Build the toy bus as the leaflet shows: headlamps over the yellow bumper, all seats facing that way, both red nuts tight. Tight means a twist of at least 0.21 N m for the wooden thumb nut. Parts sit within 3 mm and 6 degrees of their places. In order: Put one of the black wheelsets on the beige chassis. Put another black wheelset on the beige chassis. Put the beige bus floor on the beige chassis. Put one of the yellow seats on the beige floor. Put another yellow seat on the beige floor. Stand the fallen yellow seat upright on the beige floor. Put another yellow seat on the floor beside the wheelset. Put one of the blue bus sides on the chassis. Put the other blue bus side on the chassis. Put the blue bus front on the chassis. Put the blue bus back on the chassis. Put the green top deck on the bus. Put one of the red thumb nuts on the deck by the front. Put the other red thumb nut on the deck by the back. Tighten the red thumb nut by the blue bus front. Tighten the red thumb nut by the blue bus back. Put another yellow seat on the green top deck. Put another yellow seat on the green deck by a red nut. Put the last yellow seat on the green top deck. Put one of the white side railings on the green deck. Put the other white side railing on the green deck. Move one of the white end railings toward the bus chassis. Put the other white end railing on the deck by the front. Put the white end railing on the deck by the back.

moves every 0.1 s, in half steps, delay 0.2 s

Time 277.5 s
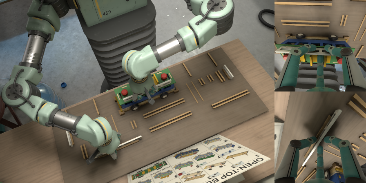C563 R453715295500600500462500592022t500481647i517510646m484509647e390643325 L487693346502600507441507419033t500525646i521488646m479487647e547619373

Rt500505500i496497500m505497500 L591438536497488500500t500519500i518489500m482490500
Rt500505500i495497500m505497500 L618468546497484500500t500511500
Rt500500499i495497499m506497499 L634500551497482500500
Rt500500499i495497499m506496499 L640520553497482500500i502499500
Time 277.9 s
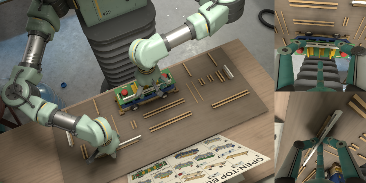C563 R453715295500600500462500592011t500487647i512507647m489506647e390643325 L496683349502600506445506417090t500553647i545474647m454474647e554612378

Ri495496499m506496499 L640528553497482500500
Ri495497499m501499499 L639532555498482499500
Ri495497500 L637534554498480499500
Rt500505498i495497497m506496496 L637536554498480499500
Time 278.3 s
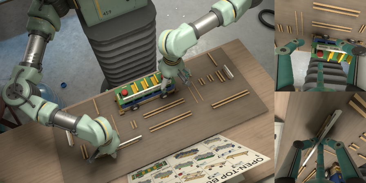C563 R453715295500600500462500592006t500485647i508505647m494505648e390643325 L517685356501600504453504412095t500556647i548472647m452472647e572612391

Rt500511495i489493492m514491492 L637536554497480500500
Rt500516491i483490486m521488486 L639536552497482500500
R499492502t500516492i482489487m520488486 L639534552497482500500
R499488502t500516492 L639534552498482499500
